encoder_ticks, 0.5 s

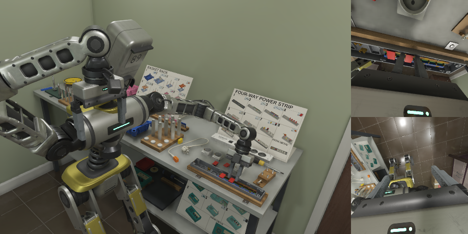R joints 164 40 -115 96 -33 111 -125, 282 -192 471, 0 0 -100, 0 -100 0, 110. L joints 34 69 -36 91 92 -85 104, 416 380 40, 1 -34 -94, 100 3 0, 26. Torso joints 377. Base. Camera 775 -522 793, -55 70 -45, 77 64 5
3918,2505,742,3145,1673,3316,624,110,2431,2835,1640,3083,3096,1083,3227,26,377,0,0,2048

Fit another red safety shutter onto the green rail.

3918,2505,742,3145,1674,3316,625,110,2391,2932,1674,3144,3169,1092,3223,34,377,0,0,2048
